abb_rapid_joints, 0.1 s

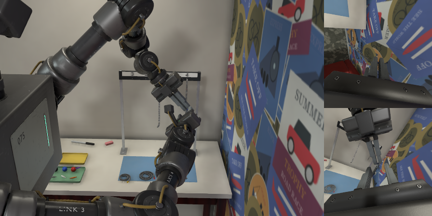R joints 70 -12 -81 72 -6 -2 -156, 514 357 403, 15 99 0, 72 -10 68, 36. L joints 137 -3 120 131 69 -13 50, 514 406 411, 68 -10 -73, 72 -11 69, 5. Torso joints 808. Camera 442 -674 882, -1 91 -41, 100 2 1
T_ROB_R: MoveAbsJ [69.7,-12.1,-81.2,72.2,-5.6,-2.5,-156.0], vmax, fine, tool0;
T_ROB_R: g_MoveTo 36.4;
T_ROB_L: MoveAbsJ [136.8,-2.9,119.9,130.6,69.3,-12.7,49.7], vmax, fine, tool0;
T_ROB_L: g_MoveTo 4.7;
Set_torso [808.3];

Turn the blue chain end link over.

T_ROB_R: MoveAbsJ [71.2,-14.0,-83.4,69.4,-3.6,-1.4,-154.2], vmax, fine, tool0;
T_ROB_L: MoveAbsJ [136.8,-2.9,119.9,130.6,69.3,-12.8,49.6], vmax, fine, tool0;
T_ROB_L: g_MoveTo 0.2;
